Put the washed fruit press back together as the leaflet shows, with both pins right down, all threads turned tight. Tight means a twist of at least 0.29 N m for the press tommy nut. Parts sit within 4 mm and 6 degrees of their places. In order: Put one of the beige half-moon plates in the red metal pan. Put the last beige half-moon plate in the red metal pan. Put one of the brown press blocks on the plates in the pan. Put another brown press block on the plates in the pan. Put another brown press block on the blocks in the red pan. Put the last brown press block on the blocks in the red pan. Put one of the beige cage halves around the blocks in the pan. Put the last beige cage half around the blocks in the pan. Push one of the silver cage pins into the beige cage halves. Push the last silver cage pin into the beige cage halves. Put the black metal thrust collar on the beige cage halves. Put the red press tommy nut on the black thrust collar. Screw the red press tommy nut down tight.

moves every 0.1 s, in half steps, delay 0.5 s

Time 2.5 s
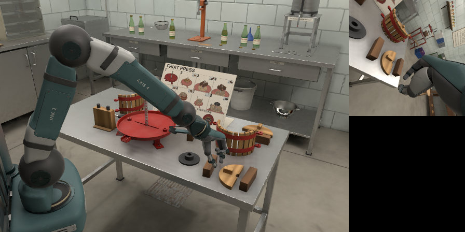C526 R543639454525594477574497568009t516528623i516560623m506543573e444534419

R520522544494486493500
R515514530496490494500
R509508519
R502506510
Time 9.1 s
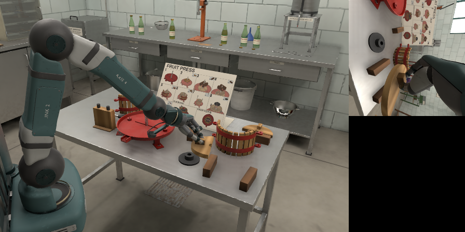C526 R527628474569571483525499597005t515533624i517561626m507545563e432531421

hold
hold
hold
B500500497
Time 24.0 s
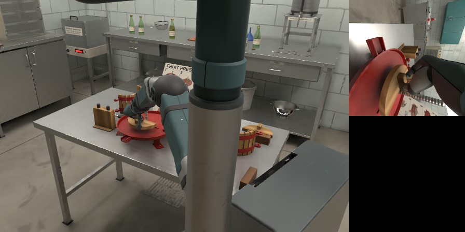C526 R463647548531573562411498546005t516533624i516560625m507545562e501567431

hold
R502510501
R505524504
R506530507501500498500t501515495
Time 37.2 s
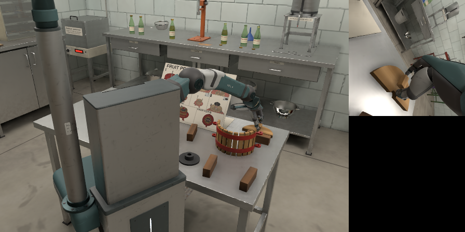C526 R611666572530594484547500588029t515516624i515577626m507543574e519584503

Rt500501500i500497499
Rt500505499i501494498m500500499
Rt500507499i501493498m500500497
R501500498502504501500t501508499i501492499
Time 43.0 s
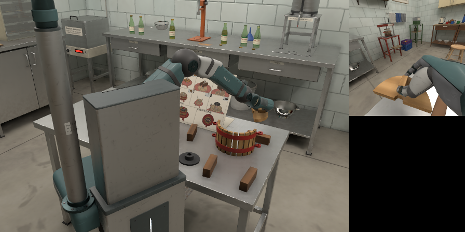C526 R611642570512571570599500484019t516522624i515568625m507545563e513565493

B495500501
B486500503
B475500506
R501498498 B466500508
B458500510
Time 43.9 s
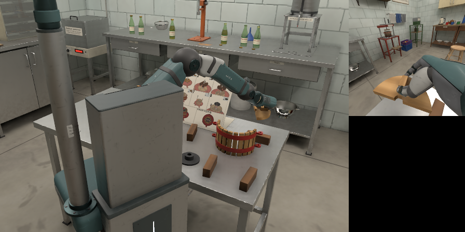C526 R614640567511571570599500485019t516522624i515568625m507545563e515563488

B433499514
Rt500517496m500501499 B433499514
B434499514
B436499514
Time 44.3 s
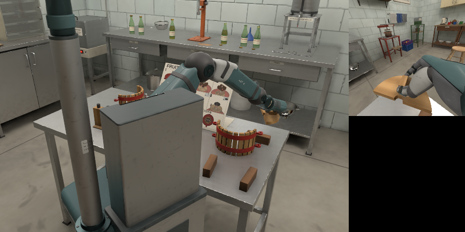C526 R622639555508571570599500488019t516522624i515568625m507545563e526563473

B441499513
B446499512
B453499510
B460500508
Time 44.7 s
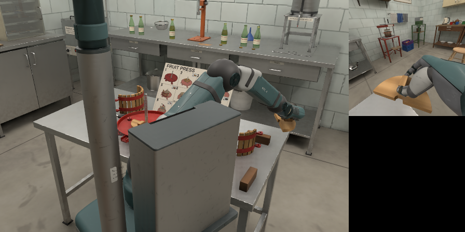C526 R634639538505571571600500493019t516522624i515568625m507545563e542563452

B470500505
B479500505
B489500504
hold
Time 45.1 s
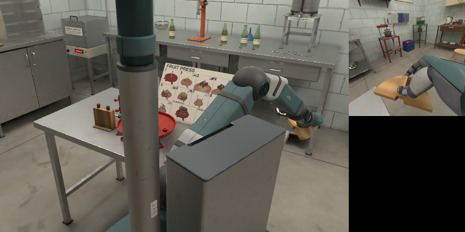C526 R646639524502571571600500497019t515523624i515568625m507545562e557563434

hold
hold
hold
R495476502500500500500
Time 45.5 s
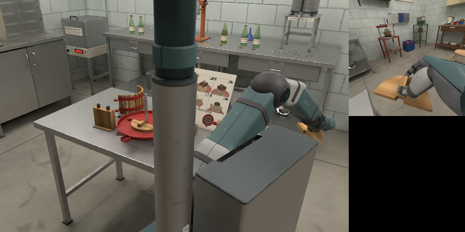C526 R653639516501571571600500499019t515523624i515568625m507545562e566563425

R485454509500498500500
R465448522500494500500
R445456537500490500500
R426468551500486500500
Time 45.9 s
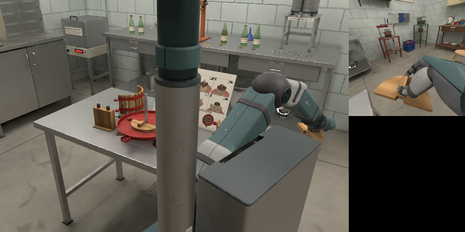C526 R653640516501571571600500499019t515523624i515568625m507545562e566563424

R414478559500484500500
R409490561500484500500
R408496563500482500500
R408498563500482500500
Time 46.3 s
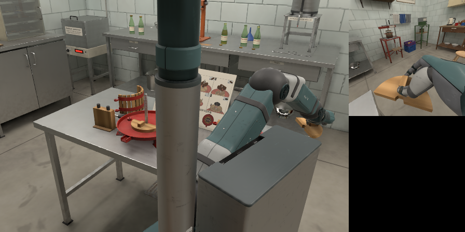C526 R649632518499570571600500501019t515523624i515568625m507545562e563559423

R408500563500482500500
R406500562500484500500
R406500562500484500500
R405498559500484500500
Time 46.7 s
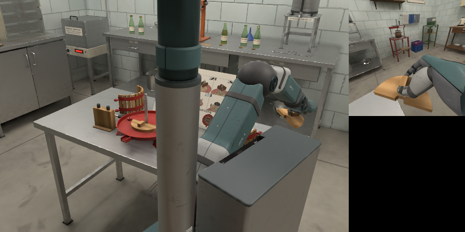C526 R631627530492571570599499512019t515523624i515568625m507545562e556556426

R404498557500484500500
R402498551500484500500
R400498546500484500500
R396498540500482500500
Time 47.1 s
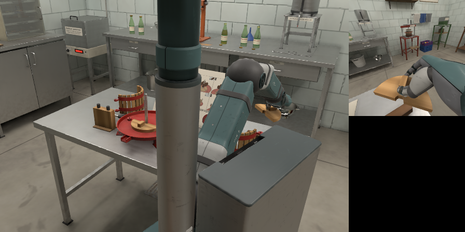C526 R611627544483571568597499525019t515523624i515568625m507545562e550556430

R394500535500482500500
R392500528500484500500
R390498522500484500500
R390498518500484500500
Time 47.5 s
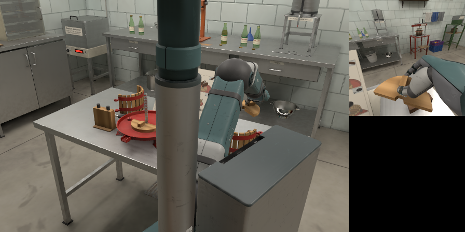C526 R590627556474571566593499537019t515523624i515568625m507545562e543557435

R389498515500484500500
R388498513500484500500
R389500511500482500500
R389500511500482500500
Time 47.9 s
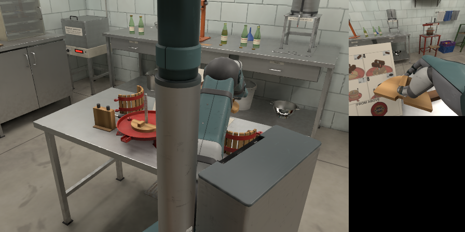C526 R567627564466571562587499549019t515523624i515568625m507545562e536557438

R389498511500484500500
R389498511500484500500
R389500511500484500500
R389502511500484500500
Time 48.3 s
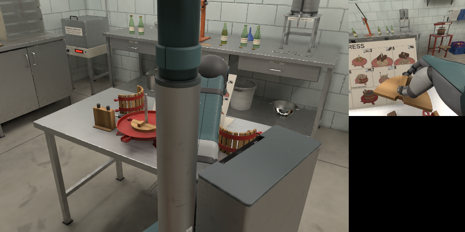C526 R543627567459571557580499559019t515523624i515568625m507545562e528556439

R389502511500484500500
R391510510500484500500
R396526510500484500500
R411540510502488501500t502517496i502484496
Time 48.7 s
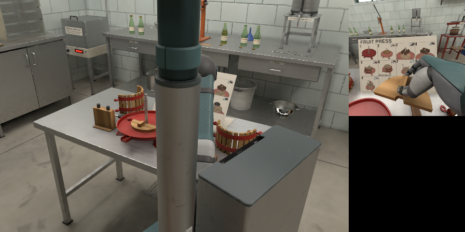C526 R519627569452571551572499569019t515523624i515568625m507545562e520556440

R430552507502490501500
R454558502500494500500
R476556500500496500500
R489544500
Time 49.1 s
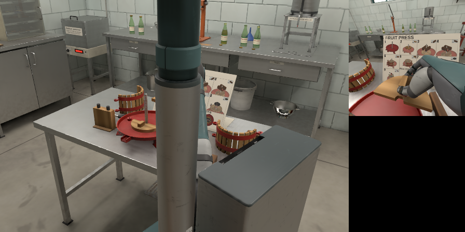C526 R495628571446572544563499578019t515523624i515568625m507545562e512559443

R496530500
R498516499
R500506500
R500502500
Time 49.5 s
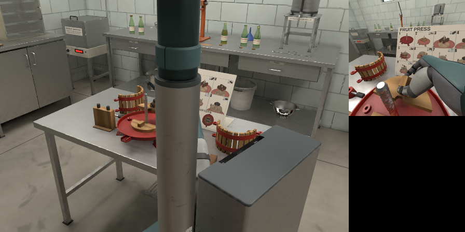C526 R480639573443572540557499582019t515523624i515568626m507545562e506566448

hold
R501500498
hold
hold
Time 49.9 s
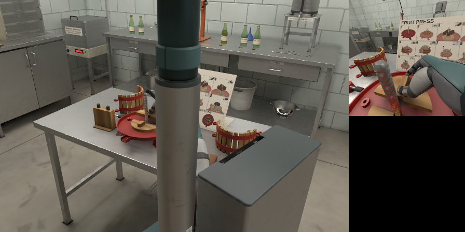C526 R478646573443572540556498583019t515523624i515568626m507545562e505570450

hold
R499510497
R498522495
R499530493499500502500
R497530492
R496518489
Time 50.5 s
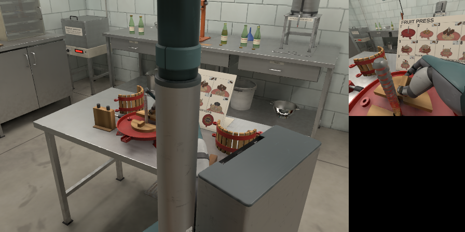C526 R478647573443572540556498583019t515523624i515568626m507545562e505570450

R494506489
R495502491
R496502494
hold
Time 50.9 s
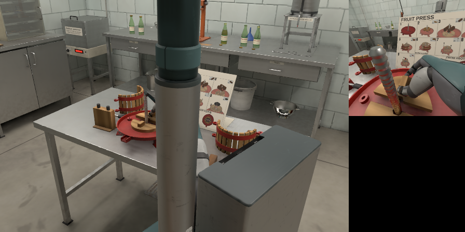C526 R478651572442571540556499583019t515523624i515568626m507545562e505571451

hold
hold
Rt501508498i501491498
Rt500499500i500499500
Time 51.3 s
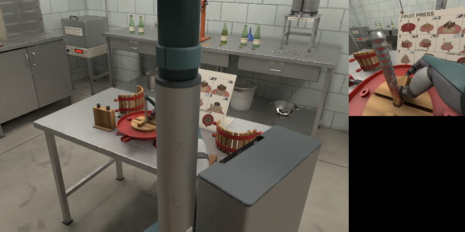C526 R477653570442571540556499583019t515523624i515568626m507545562e505571451

Rt500497500i500502500
Rt500495500i500504500
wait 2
R500502500t501493501
Rt501492501
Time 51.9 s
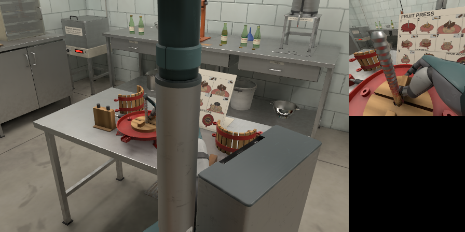C526 R477653570442571540556499583020t514523624i514570626m507545562e505571450

Rt501491501
Rt502490500
Rt502489500
Rt503488500
Rt503487501
Rt503486501
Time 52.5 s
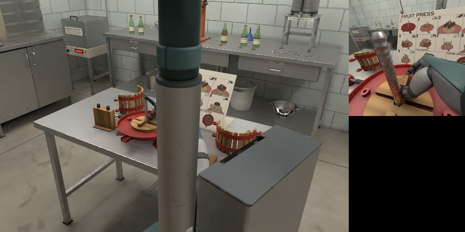C526 R477653570442571539556500583022t514523624i514573626m507545562e505571450

Rt504485501
Rt504484500
Rt505484500
R501504498501500498500t505483500
Rt506481500
R501504498t506480500
Rt507478501
Rt508477501
R502500496t509475501
R503492497t510475500
R503482497t511473500
R505472498t513472499
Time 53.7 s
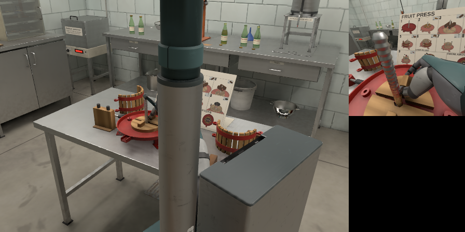C526 R476653570442571539555499583020t513524623i514574626m507545562e504571450

R507468499t517473499
R510466502t519472499
R513468501500502500500
R515470496501500498500t518475498
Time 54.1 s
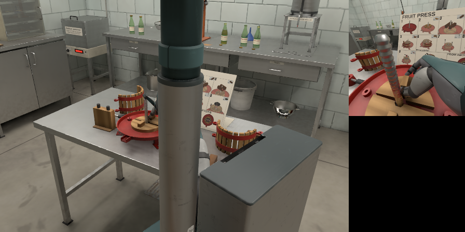C526 R476652570442571539555499584022t509523624i514574626m507545562e504570450

R514474482501496492500
R513482471502492486500t513478497
R513486455502486479500t507478498
R512488438504480471500t503479498
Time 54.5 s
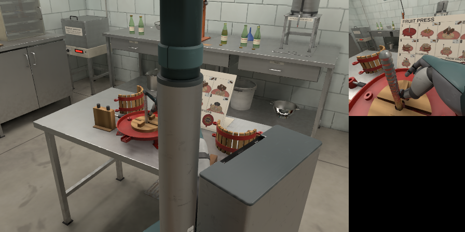C526 R477647570442572539555498584027t509518624i514573626m507545562e505568449

R514494428505476463500t498497500i500501500m500499502
R520500419508470456500t493517502m500498506
R518500412508466451500t492520502i501501500m500498507
R516500407507466449500t495516501i501500500m500499507
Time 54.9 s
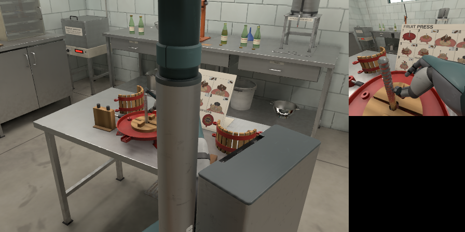C526 R480643566447576538551492586029t522515624i514573626m507545562e506564446

R515502410508466451500t496508500m499500506
R511504418506468455500
R506504431505474463500t498502500m500500503
R504502445504478471500
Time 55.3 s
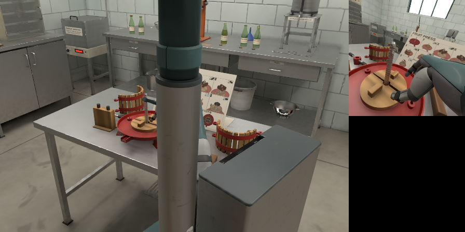C526 R484643549465587534527475593037t520508624i514574626m507544566e508553437

R502502464502486479500
R502500486
hold
R500500500
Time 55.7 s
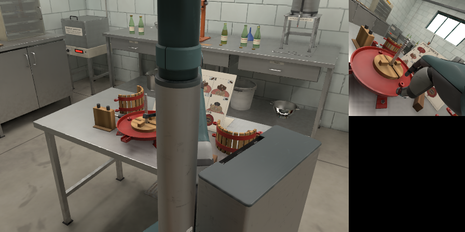C526 R489643531489593534494465594025t516519625i515574626m506543573e509544425

R500500500500500500500
hold
B498500500
B492500501
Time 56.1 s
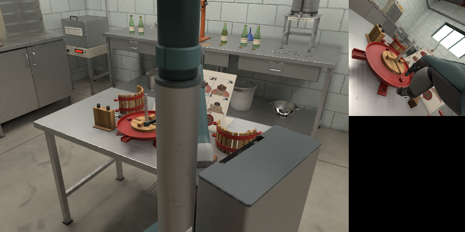C526 R490644524497594535482465592024t515520625i515574626m507543574e509540420

B483500501
B474500502
R501498498 B466500503
B459500503
B453500504
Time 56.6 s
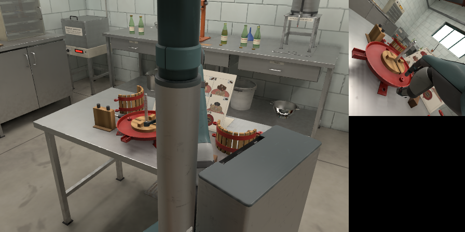C526 R490644524497594535482465592024t515520625i515574626m507543574e510540420

B446500504
B441500505
B437500505
B434500505
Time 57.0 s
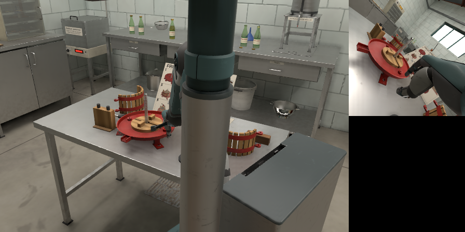C526 R498644515497594535481465592024t515520625i515574626m507543574e517540412

B432500504
B431499505
B431499505
B433500503
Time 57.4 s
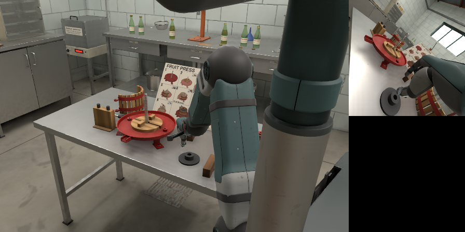C526 R514644497497594535480465592024t515520625i515574626m507543574e533540396

B436500502
B439500504
B444500504
B450500504
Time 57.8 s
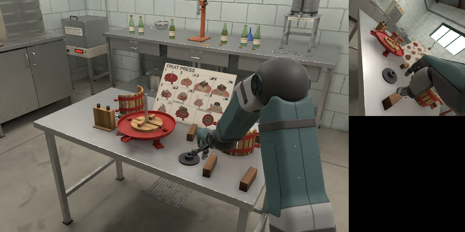C526 R532644475496594535479465591024t515520625i515574626m507543574e553540374

B456500504
B464500503
B472500502
B480500501
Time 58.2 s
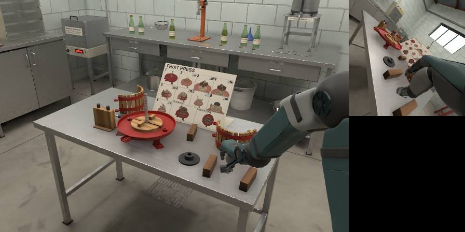C526 R551644455496594535478465591024t515520625i515574626m507543574e573540354

B488500500
hold
hold
hold
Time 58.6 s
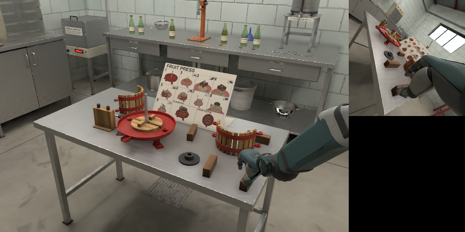C526 R563643442495594535477465591024t515520625i515574626m507543574e587540341

hold
B500500500
Rt500498500i500503500m500500503
Rt500489501i501512501m499503518
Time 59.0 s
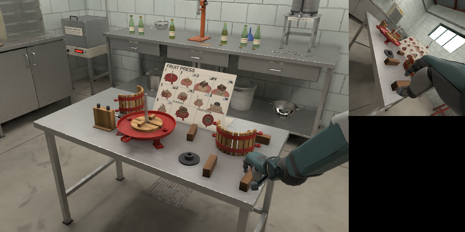C526 R566644439495594535477465591024t515520625i515574626m507543574e591540336

Rt500478501i503523501m498517539
Rt500472499i505523500m498548547
Rt500478497i505520497m499559533
Rm500547513
Rm500524500
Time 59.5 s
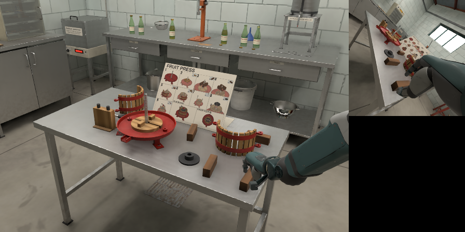C526 R566644440495594535477465591024t515520625i515575626m507543574e591540337

Rm500508499
Rm500503500
hold
R499502502501498498500t500512501i500494501m500491500
